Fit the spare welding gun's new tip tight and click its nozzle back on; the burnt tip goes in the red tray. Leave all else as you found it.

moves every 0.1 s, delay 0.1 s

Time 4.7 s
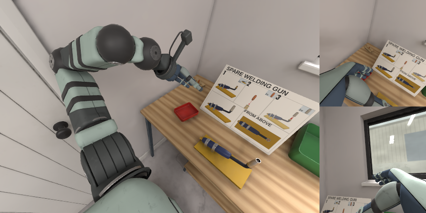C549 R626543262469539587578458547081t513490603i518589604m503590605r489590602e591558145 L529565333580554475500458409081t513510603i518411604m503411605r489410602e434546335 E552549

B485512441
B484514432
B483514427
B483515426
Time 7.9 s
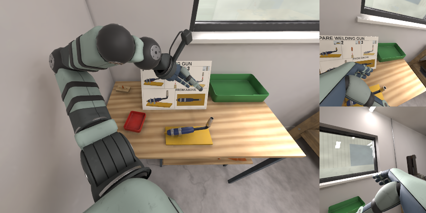C549 R626543262469539587578458547081t513490603i518589604m503590605r489590602e594558147 L530565333580554475500458409081t513510603i518411604m503411605r489410602e434546335 E552549

Rt517510502i501506498m500503500r500501500
Rt542535496i502514493m500511497r499507497
Rt549560481i504525483m500527491r498513494
Rt528574465i504524482m500532484r497525486
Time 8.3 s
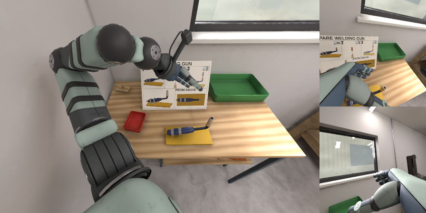C549 R626542262469539587578458547081t532500605i519595602m503594605r489592602e594558147 L530565333580554475500458409081t513510603i518411604m503411605r489410602e434546335 E552549

Rt495566463i502515487m500521488r497521487
Rt482541476m500510492r498515487
Rt485518490i500500499m501505495r499507492
Ri500492506m501500499r499503497
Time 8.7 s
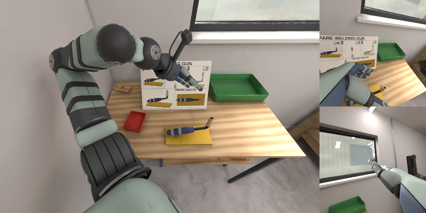C549 R626542262469539587578458547026t553583565i522618584m503625590r486618585e594558147 L530565333580554475500458409081t513510603i518411604m503411605r489410602e434546335 E552549

Rt500499501i498474511m500483509r500491506
Rt504496502i498459506m500460511r502470513
Rt502497502i498461497m500453503r503454507
Rt504497501i499478494m500467497r503461499
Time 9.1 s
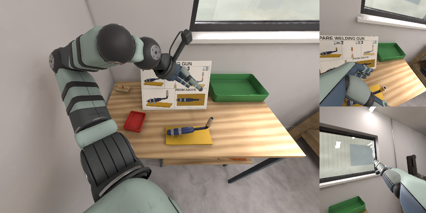C549 R626542262469539587578458547002t551584565i520591595m504606599r486607592e594558147 L530565333580554475500458409081t513510603i518411604m503411605r489410602e434546335 E552549

Rr501476493
Rt502498501i500497498m500493497
Rr500496498
Rm500498498
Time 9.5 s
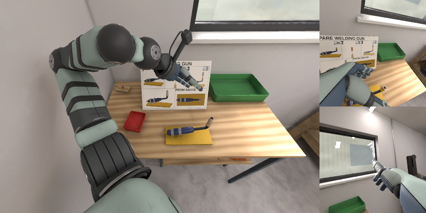C549 R626542262469539587578458547000t554581567i519568589m504572594r489566589e594558147 L530565333580554475500458409081t513510603i518411604m503411605r489410602e434546335 E552549

Li499500500m500507500r500502500
Li497500500m500525495r500521501
Li496500500m501544478r501546487
Li496500500m502543461r502550465
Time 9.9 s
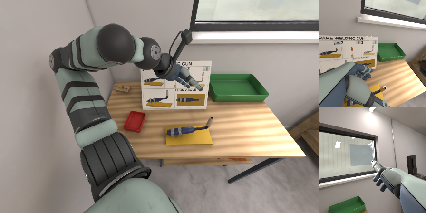C549 R626542262469539587578458547000t554580567i519568588m504571593r489566589e594558147 L530565333580554475500458409078t513510603i516411604m503429603r489424603e434546335 E552549

Lm501525464r502532455
Lm501508480
Lm500501493
Lr500500496
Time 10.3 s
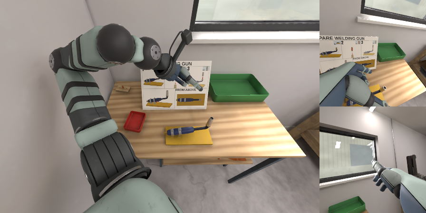C549 R626542262469539587578458547000t554580567i519568588m504571593r489566589e594558147 L530565333580554475500458409061t513511603i513411604m505463564r492466558e434546335 E552549

R497501501 L501502501501501500500r500500498
R491509509501497502500 L508512506504507501500
R485520520502493505500 L516523512508513502500e505518511
R479529530503491508500 L524534519512519503500
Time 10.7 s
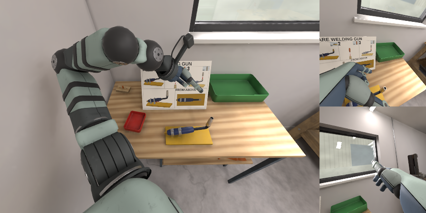C549 R624545265466538586577459548000t554580567i519568588m504571593r489566589e594558148 L532568335578556471494462408061t513511603i513411604m505463563r492466556e435548336 E552549

R474535537503489509500 L530542524515523504500
R471538540504488510500 L532546524517526504500
R469539540504488511500 L532549523518528502500
R469539540503489511500 L531549521517529499500
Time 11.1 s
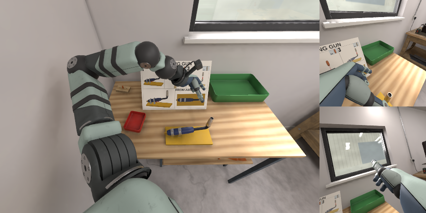C549 R610562282445526580573469561000t554580567i519568588m504571593r489566589e602557160 L546589344559569458458483411061t513511603i513411604m505463563r492466555e440556341 E552549

R469539541503489512500 L529549519516530496500
R470539542502489512500 L525546515515530492500
R470539542502488511500 L522543511513530488500
R470539542503489511500e513530559 L518540507511530485500
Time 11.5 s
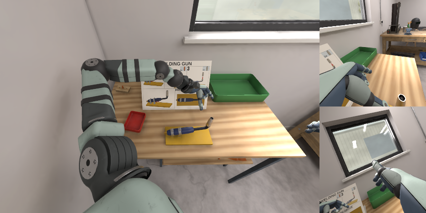C549 R597579300429513569566479572000t554580567i519568588m504571593r489566589e610561182 L557609350546573450423505436061t513511603i513411604m505463563r492466555e447561345 E552549

R471540542503490511500 L515537504509530484500
R472541543502491510500 L513535502508530482500
R474541543502491508500 L512535500507529482500
R476541544503493507500 L512537496506525485500
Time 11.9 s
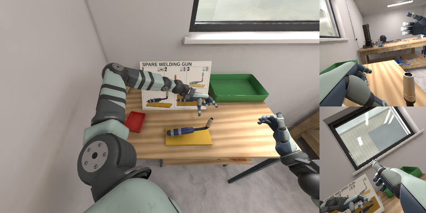C549 R586594316420501560559485579000t554580567i519568588m504571593r489566589e611573200 L562623352541569440409528471061t513511603i513411604m505463563r492466555e458566348 E552549

R476541542502494506500 L512537490505520488500
R474538536502495505500 L509533486502511493500
R473534528502496504500 L506525486
R474526516 L503512491500500499500
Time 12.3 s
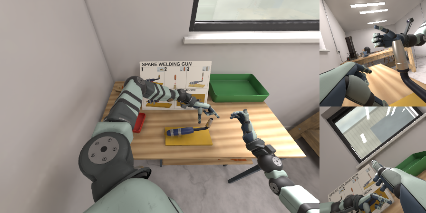C549 R575611333415492552553487584000t554580567i519568588m504571593r489566589e602591222 L566639348535567434410542494061t513511603i513411604m505463563r492466555e474581348 E552549

R477518507
R488509501
hold
hold
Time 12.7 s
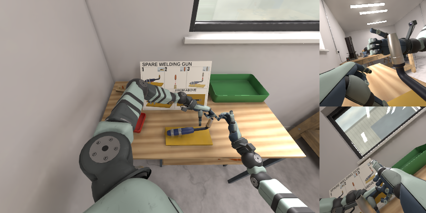C549 R568618336415491551552487584000t554580567i519568588m504571593r489566589e596599229 L568640347536566435410543494061t513511603i513411604m505463563r492466555e476583348 E552549

R500499498
hold
hold
R500498497 L499498498
R499498497 L499498497
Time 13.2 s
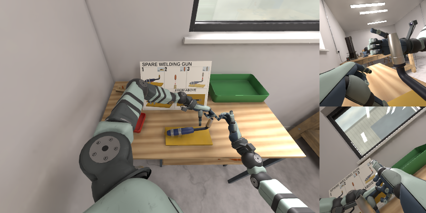C549 R568618336415491551552487584000t554580567i519568588m504571593r489566589e596599229 L568640347536566435410543494061t513511603i513411604m505463563r492466555e476583348 E552549

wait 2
R500499498
hold
R496499499i500493497m500492496r501493496 L499500497
R487500503i500495496m500494496r500495496 L499504494
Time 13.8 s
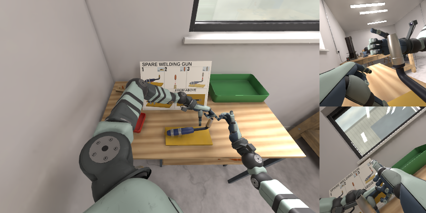C549 R568618336415491551552487584000t554580567i519567588m504570593r489565589e597599229 L567640347536566435410543494061t513511603i513411604m505463563r492466555e476583348 E552549

R479500506t499501500i500495496m500494496r500495496 L499508492
R476501506t497502500i500495497m500494497r500495497 L499510493
R477501504t496502499i500494497m500494496r500495497 L500510495501500501500
R477501502t501500500i500498500m500498500r500498500 L501509496
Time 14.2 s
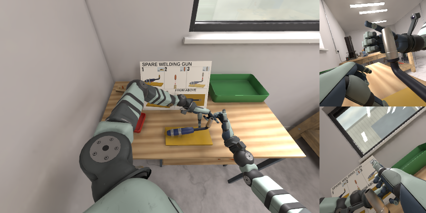C549 R558619339415491551552487584000t552582567i519558582m504560587r489557583e594599232 L567645344536567435410543494061t513511603i513411604m505463563r492466555e477585348 E552549

R478501500 L501506496
R481501499 L500502497
R486500498
R494500498t500499500
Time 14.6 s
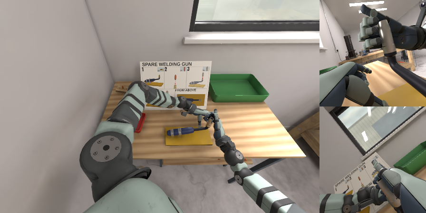C549 R551619339415491551552487584000t554581567i519558583m504560588r489556584e592600234 L568647344535567435410542494061t513511603i513411604m505463563r492466555e478586348 E552549

hold
L500499499
hold
hold
R499499499500500501500i499497498m500497498r501497498 L500500498
